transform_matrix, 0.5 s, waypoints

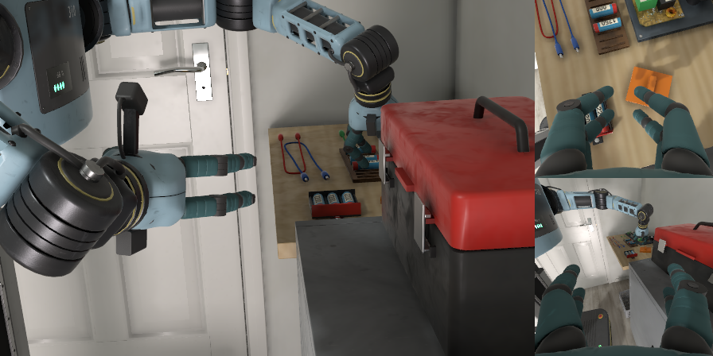R 343 -314 236, 18 97 -19, 98 -19 -5, 112, tips 19 -66 131, 19 66 131, -19 66 131, -19 -66 131. L 568 235 94, 8 49 -87, 98 -17 -1, 26, tips 19 21 131, 19 -21 131, -19 -21 131, -19 21 131. Base. Camera 498 -986 444, -10 95 -30, 99 8 -6
right matrix: 0.080 0.980 0.182 0.343 0.174 -0.194 0.966 -0.314 0.982 -0.046 -0.186 0.236; gripper: 0.112; thumb: 0.019 -0.066 0.131; index: 0.019 0.066 0.131; middle: -0.019 0.066 0.131; ring: -0.019 -0.066 0.131
left matrix: 0.156 0.985 0.079 0.568 0.854 -0.175 0.489 0.235 0.496 -0.009 -0.869 0.094; gripper: 0.026; thumb: 0.019 0.021 0.131; index: 0.019 -0.021 0.131; middle: -0.019 -0.021 0.131; ring: -0.019 0.021 0.131
base: 0.000 0.000 0.000

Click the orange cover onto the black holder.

right matrix: 0.079 0.980 0.182 0.343 0.174 -0.193 0.966 -0.314 0.982 -0.044 -0.186 0.235
left matrix: 0.373 0.911 0.175 0.625 0.818 -0.412 0.401 0.251 0.438 -0.006 -0.899 0.067; middle: -0.019 -0.022 0.131; ring: -0.019 0.022 0.131
